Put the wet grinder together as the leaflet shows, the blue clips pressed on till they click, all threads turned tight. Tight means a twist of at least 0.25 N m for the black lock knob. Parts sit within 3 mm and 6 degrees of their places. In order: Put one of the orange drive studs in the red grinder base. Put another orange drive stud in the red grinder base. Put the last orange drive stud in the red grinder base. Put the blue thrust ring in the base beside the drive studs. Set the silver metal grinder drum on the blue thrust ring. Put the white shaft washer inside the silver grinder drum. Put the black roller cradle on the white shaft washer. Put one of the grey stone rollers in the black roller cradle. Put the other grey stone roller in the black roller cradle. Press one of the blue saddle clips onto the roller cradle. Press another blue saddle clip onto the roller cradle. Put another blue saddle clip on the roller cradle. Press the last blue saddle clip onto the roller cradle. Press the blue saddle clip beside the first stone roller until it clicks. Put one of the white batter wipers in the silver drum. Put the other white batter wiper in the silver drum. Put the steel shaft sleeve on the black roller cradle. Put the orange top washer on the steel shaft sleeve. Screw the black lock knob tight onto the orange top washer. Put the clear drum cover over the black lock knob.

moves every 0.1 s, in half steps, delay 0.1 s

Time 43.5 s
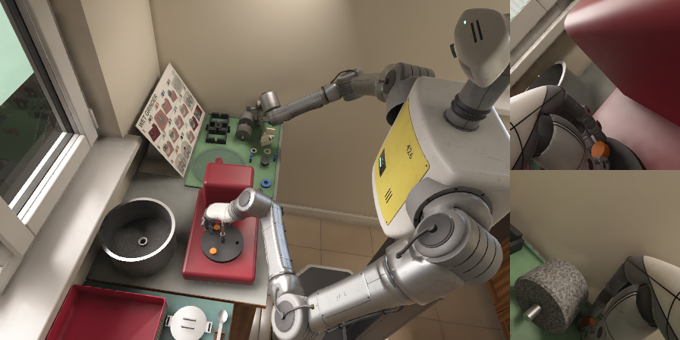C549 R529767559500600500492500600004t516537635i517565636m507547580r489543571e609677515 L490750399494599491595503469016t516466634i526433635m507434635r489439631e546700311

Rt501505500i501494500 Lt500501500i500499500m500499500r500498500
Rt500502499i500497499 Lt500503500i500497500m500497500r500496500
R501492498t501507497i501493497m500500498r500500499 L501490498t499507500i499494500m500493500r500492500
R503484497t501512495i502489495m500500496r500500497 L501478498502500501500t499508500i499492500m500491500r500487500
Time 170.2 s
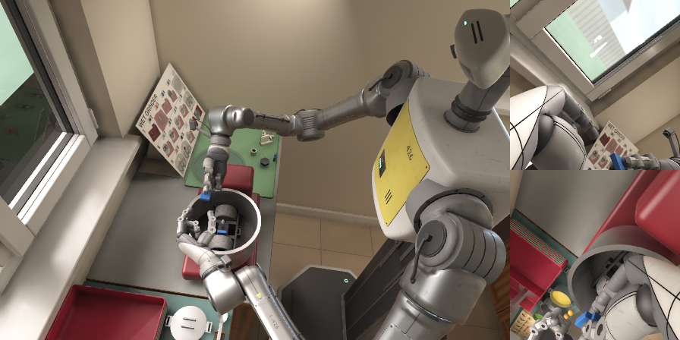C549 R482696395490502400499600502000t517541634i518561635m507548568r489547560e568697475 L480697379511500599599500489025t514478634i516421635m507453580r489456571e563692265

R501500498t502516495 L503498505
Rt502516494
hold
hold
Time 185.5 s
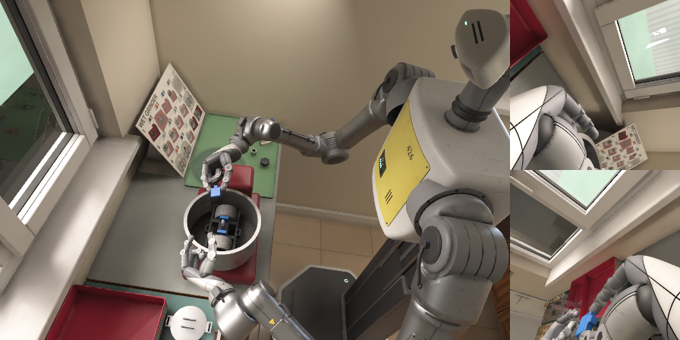C549 R488689393503510401408538501012t515530634i517569636m507549568r489546560e591712461 L482699360498482598588452494025t514478634i517421635m507453580r489456571e585701267

R468524431489520486500e481500466 L494482523514496496500
R478522454493512492500e484498482 L498486532
R490514477e490498490 L500492523500500500500
Re495500496 L502496510
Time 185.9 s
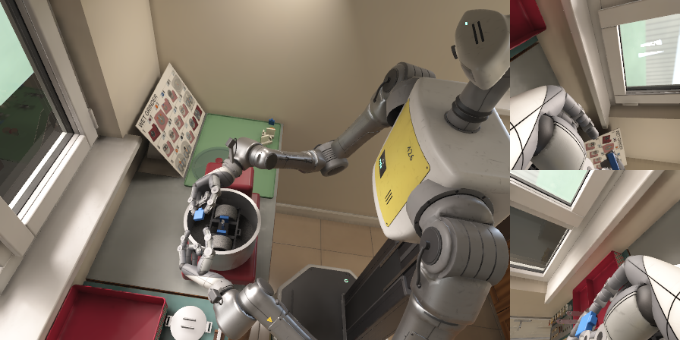C549 R480693377490500401414550509012t515530634i517569636m507549568r489546560e587712452 L480696363493471595586450491025t514478634i517421635m507453580r489456571e585704272

hold
hold
hold
hold
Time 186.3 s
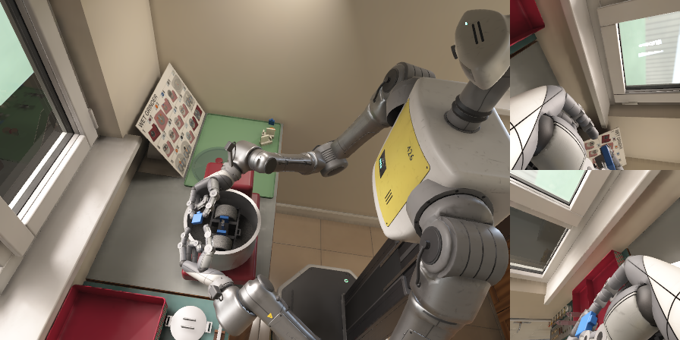C549 R480694376489500401414550510012t515530634i517569636m507549568r489546560e587713452 L480696363493471595586450491025t514478634i517421635m507453580r489456571e585705273

R502500504 L502498504
R502500507 L503498505
L503498505
hold
hold
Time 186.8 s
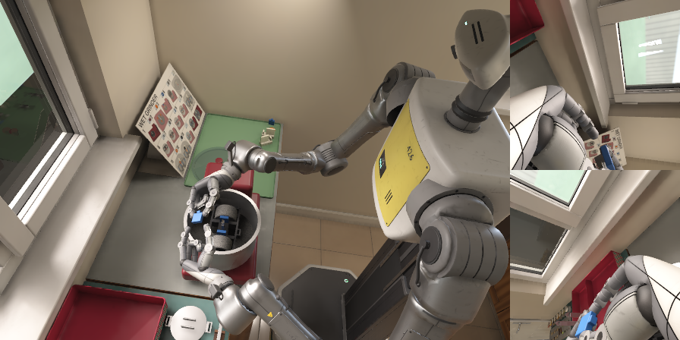C549 R480694377489500401414550510012t515530634i517569636m507549568r489546560e587712452 L480696364493471595586450491025t514478634i517421635m507453580r489456571e585705273

L503498503
L501494511497500503500
L501492521496498505500
L501492524
L502492522
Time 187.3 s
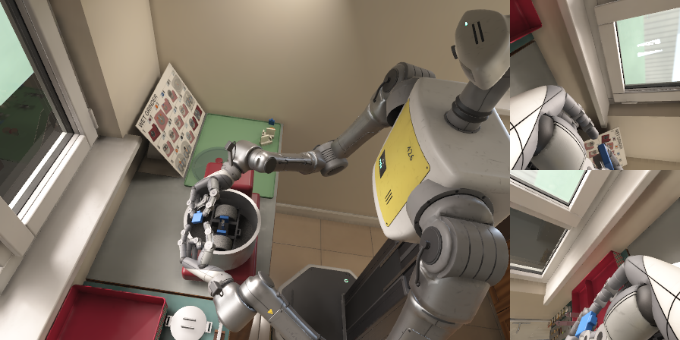C549 R480694377489500401414550510012t515530634i517569636m507549568r489546560e587712452 L480695366493472596587451492025t514478634i517421635m507453580r489456571e585707276

L503494515
hold
hold
hold
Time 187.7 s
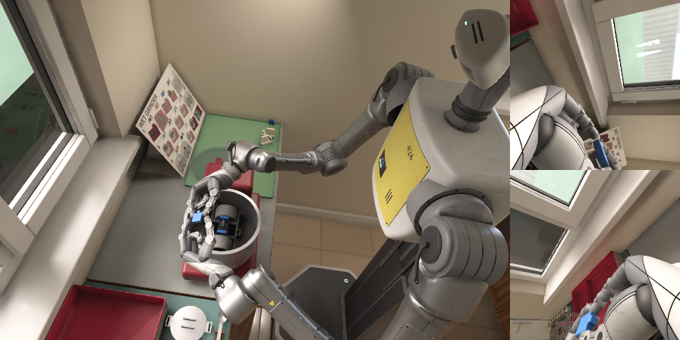C549 R480694377489500401414550510012t515530634i517569636m507549568r489546560e587712452 L480694369493472596587451492025t514478634i517421635m507453580r489456571e585708280

hold
Lt500499500i499501500
Lt501495500i500505500
Lt501492500i500508500
Lt501490500i500510500
Lt500499500i500502500
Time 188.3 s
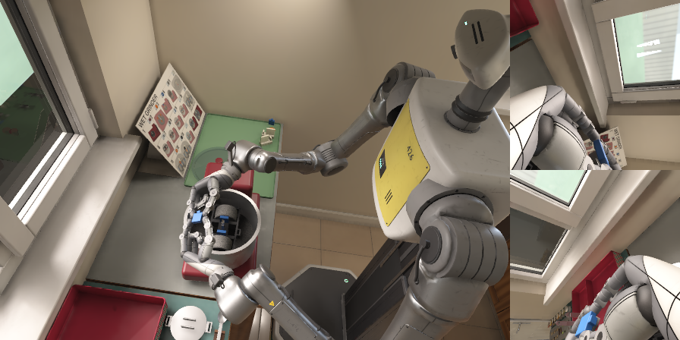C549 R480694377489500401414550510012t515530634i517569636m507549568r489546560e587712452 L480694369493472596587451492016t515472634i517427636m507453580r489456571e585708279

Lt500493498i501507498m500500498r500500499
Lt501486496i502514496m500500496r500500497
Lt501481494i502518494
Lt501482495m500500497r500500497
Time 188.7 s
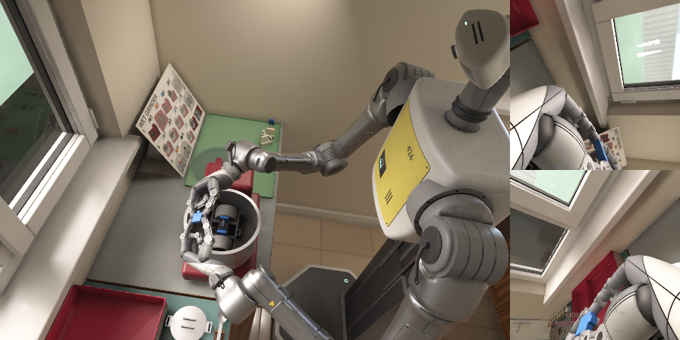C549 R480694377489500401414550510012t515531634i517569636m507549568r489546560e587712452 L480694369493472596587451492012t515470634i517430635m507453577r489456569e585708279

Lt502481494i503518494m500500497r500500497
Lt501481495m500500497r500500497
Lt502481495m500500497r500500497
Lt501481494m500500497r500499497
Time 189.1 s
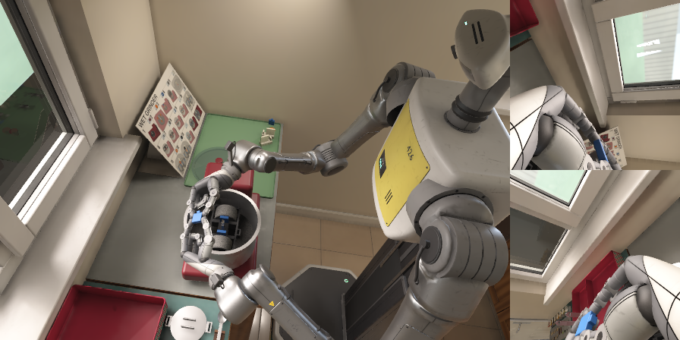C549 R480694377489500401414550509012t515531634i517569636m507549568r489546560e587712452 L480694369493472596587451492011t515469634i517431635m507453574r489456565e585708279

Lt501481494m500500497r500499497
Rt503513496i501487496 Lt502477493i503521493m500500497
Rt501504499i500496499e497498507 Lt503472490i504527490m500499497r500499498
R503498503t500499500i501500500e495496516 Lt503471489i504528489
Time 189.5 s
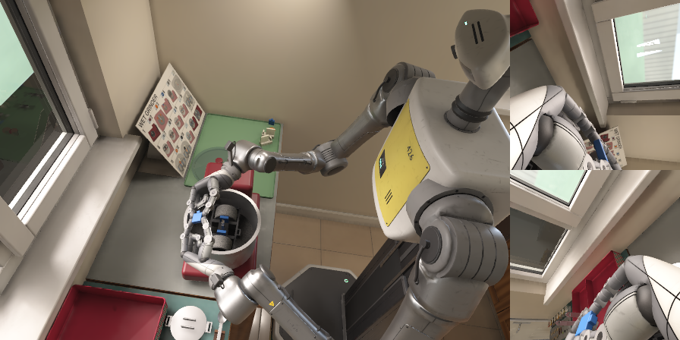C549 R480694377489500401414550509012t515531634i516570636m507549568r489546560e587712452 L480694369493472596587451492011t515469634i517431635m507452570r489455562e585708279

R502498510i501500500e496496517 Lt503470489i505529489r500499499
R503498518t500499500i500501500e499496520 L501498498t503470489r500499499
R507498536e505494532 L504502485499500502500t503470489i505529488
R509498556t500498500i500503500m500500501r500500501e509490549 L507508475495502503500t503470489
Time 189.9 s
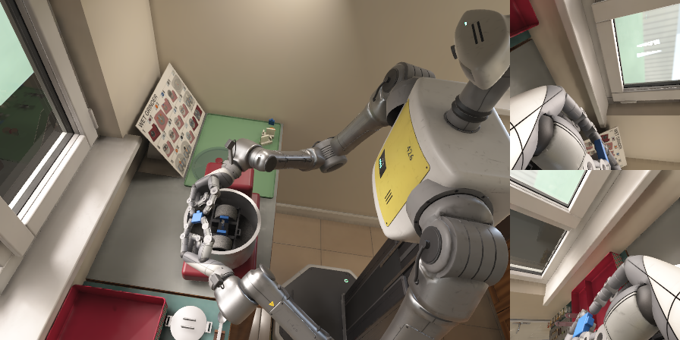C549 R480694379489500401414550510015t515529634i517571636m507549568r489546560e587712456 L479694369493472596587451492011t515469634i519431635m507452568r489454560e585708279

R511498576509498505500t499494500i500507500m500499506r500498505e510482570 L516514490481504508500t503470489
R515500587522496510500t499495500m500498508r500499506e509474584 L525518517466508511500t503470488
R517504596531496515500m499498508r500499506e509468594 L527516543456512513500t504470488
R519506598537494517500m499500506r500499506e510462596 L524512556451512517500t504470489
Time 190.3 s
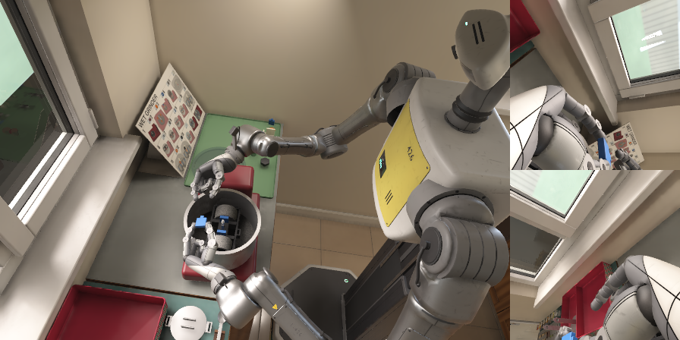C549 R482695395490510401411544514022t514524634i517578636m507547575r489545565e589709469 L483699368498489599589455496010t516468634i525432636m507452568r489454560e585706275

R519506595542492518500e512456590 L522508562448512520500
R517506593542492518500r500499503 L521508560447512519500
R518508592541492520500m500500502 L521506560448514517500i496529487
R521508592541492520500 L521508560448514517500
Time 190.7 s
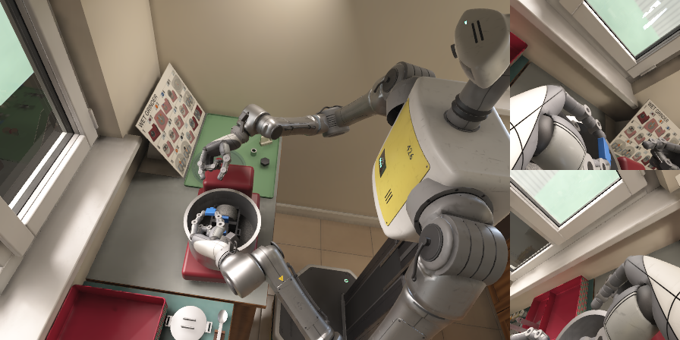C549 R486698416491537408406527520023t514524634i517579636m506547579r489543571e593700488 L488703381506526596594467503010t516468634i525432636m507452568r489454560e579708282

R520508590542492518500m500500501 L522508562448514517500t507470488
R521508589542494518500 L521510563447512519500t508470488
R521510589542494518500 L519512562448512520500t508470488
R522510587539492519500 L519516562449514518500t509470488e426482553
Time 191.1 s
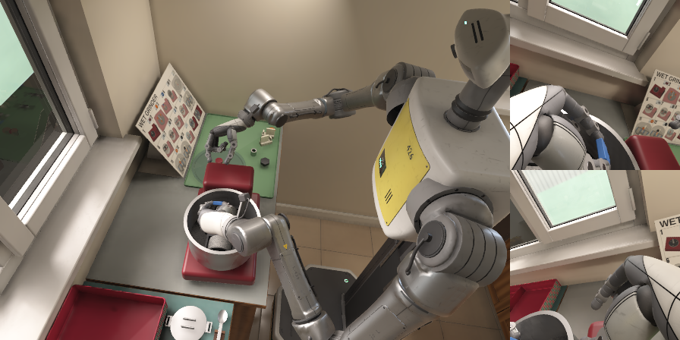C549 R489701436489562422402508520023t514523634i517579636m507547580r489543571e599690502 L492706393509561578598481504010t516468634i522431636m507452568r489454560e567707291

R521510586539492519500 L521518560448514517500t509470488e425478558
R520510583539494519500 L519522559448514517500t509470488e430478567
R518510573534496515500 L519528553452512515500t510470488e443480567
R517508562528496513500 L516534544459510513500t510470488e458482559
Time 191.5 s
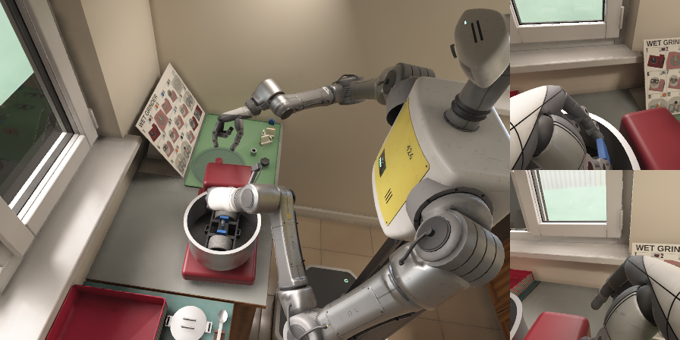C549 R493704455483579442402489515023t514523634i517579636m507547580r489543571e608681512 L495712405505587550600494499010t516468634i522431636m507452568r489454560e553704304

R512506548519496508500 L510542526474506510500t510470488e480492535
R508502535512498504500 L505542509488504506500t511470488
R505500517 L504528498t511470488
R503498503502500501500 Lt511470488
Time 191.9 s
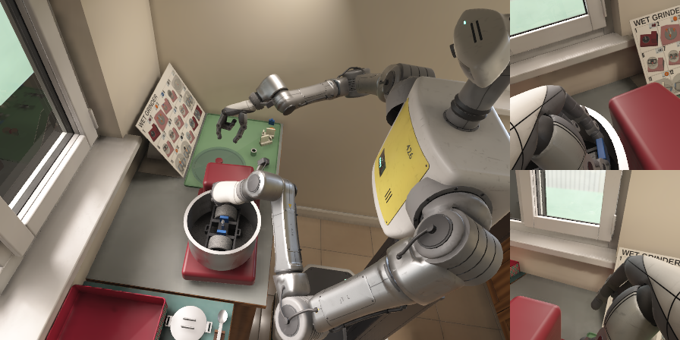C549 R495706466479585452402483511023t514523634i517579636m507547580r489543571e613675516 L497721410502594534600500496010t516468634i522431636m507452568r489454560e548702311

L503502497t512470488
Lt512470488
Lt512470488
Lt512470488
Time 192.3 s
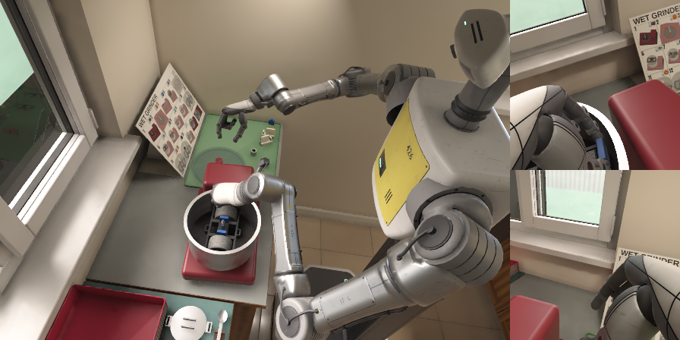C549 R495706466479585452402482511023t514523634i517579636m507547580r489543571e614675517 L497722410502594534600500495010t516468634i522431636m507452568r489454560e549703311

R502498494 Lt513470488
R503496493 L502496494t513470488i500530487
R503496493 Lt513469488
L501498496t514469488i502529488
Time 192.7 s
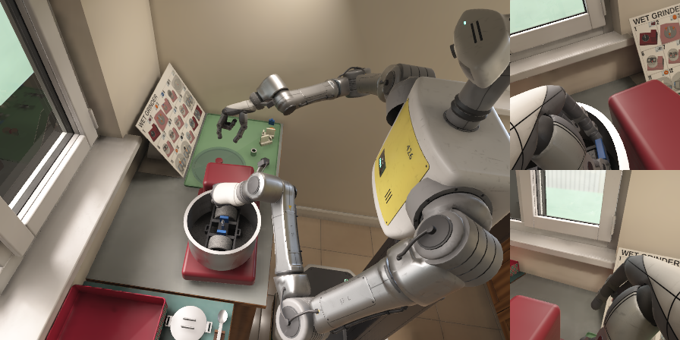C549 R495706465479585452402482511023t514523634i517579636m507547580r489543571e614675517 L497722409502594534600500495011t516468634i518431635m507452568r489454560e549703311

Lt514469487i505527489
Lt514469487
Lt514470488
L505500497503502500500t513471488
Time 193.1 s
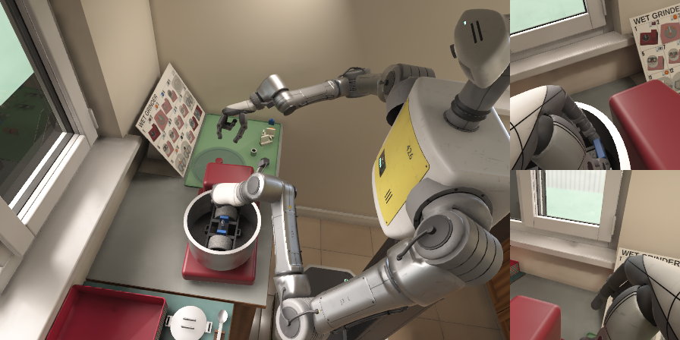C549 R495706465479585452402482511023t514523634i517579636m507547580r489543571e614675516 L497722409502594534600500495010t516467633i517429636m507452568r489454560e549703311

L508504496507506501500t513471488i505529488
L508508496510506500500t513471488
L505510497508506499500t513472489i501532486
L504516495t513472489i493534484
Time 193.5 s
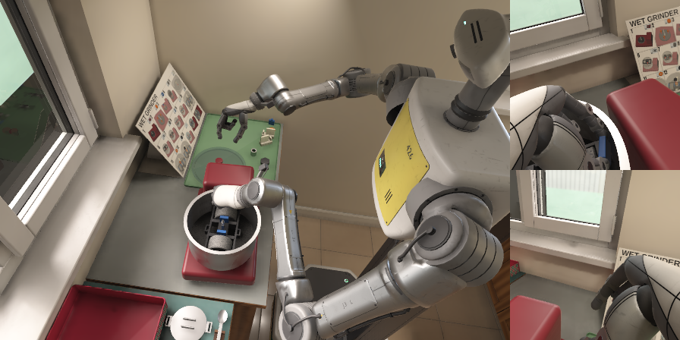C549 R495706465479585452402482511023t514523634i517579636m507547580r489543571e614675516 L498723409503592538600500492008t516466633i530431636m507452568r489454560e550703308

L503518497t514472489i496533485
L501512498t515471488i503529488
Lt515470488i504528489
Lt515470488i505527489
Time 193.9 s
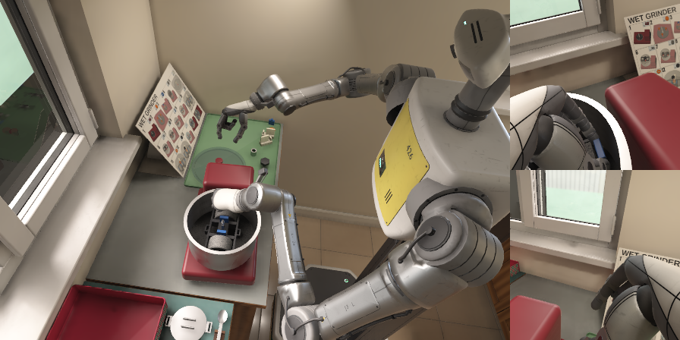C549 R495706465479585452402482511023t514523634i517579636m507547580r489543571e614675516 L498726409504592539600499491010t516467633i516430635m507452568r489454560e552704307

Lt515471488
R504500501 Lt511479493i503520493
R512508517503500500500 Lt503494499i500506499
R523518539507502498500 Lt500501500i499500500
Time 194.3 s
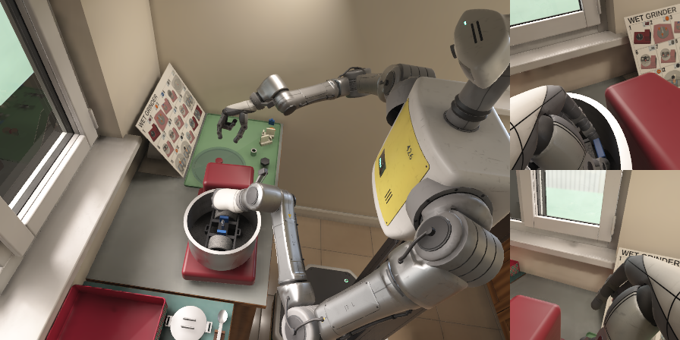C549 R495706466479585452402482511023t514523634i517579636m507547580r489543571e614675517 L498726409504592539600499491010t516467633i516429635m507452568r489454560e552704307

R535526559515504494500 Lt500501500
R543532574519506492500 Lt500501500i500500499
R549538586523508490500
R551540593527508489500 L503496497t499503500i500497500
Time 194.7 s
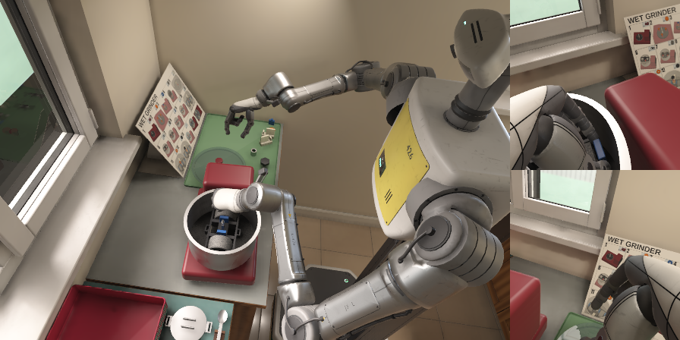C549 R503713480482591462402485512023t514523634i517579636m507547580r489543571e621670520 L498726409504592539600499491014t515470634i516427635m507452568r489454560e552704307

R551540595530508488500 L501490498t499507500i500494500m500501504r500501504
R551540595530508488500 L501486498m500501506r500503506
R554542595530508488500 L501480498t499503500i500498500m499500506r500503507
R553540594530508488500 L503478497i500501500m499500507r500501506
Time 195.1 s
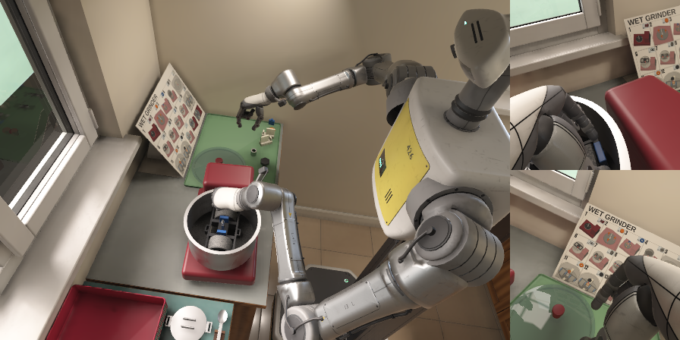C549 R514722501488598482402491516023t514523634i517579636m507547580r489543571e630663522 L498724409504592539600499491022t514476634i516422635m507453573r489456565e552704307

R553540594530508488500 L503480497m500500506r500500505
R551542595530510488500 L501488498m500500502
R551542595529510490500 L501494498m500500502
R551544595529508490500
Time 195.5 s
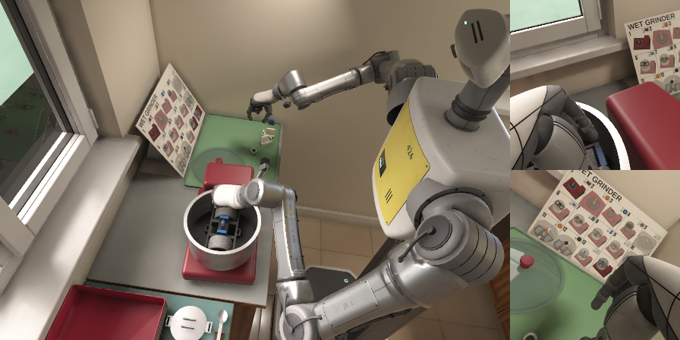C549 R525731523495600503402495520023t514523634i517579636m507547580r489543571e637660522 L498721409504592539600500491022t514476634i516422635m507453578r489457571e551703308

R551546595530508488500
R551548593530508488500
R550552591530508488500e504526485
R546554589529508490500e499534482
